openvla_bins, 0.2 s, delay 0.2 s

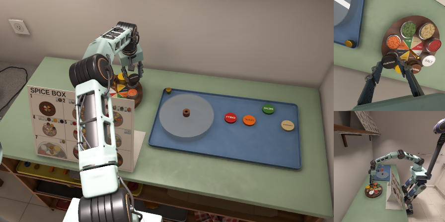R -151 -161 1328, -1 46 89, -92 35 -19, 51. Base. Camera 1043, -6 -61 -79

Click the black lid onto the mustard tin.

127 128 129 128 128 127 76 128 128 128
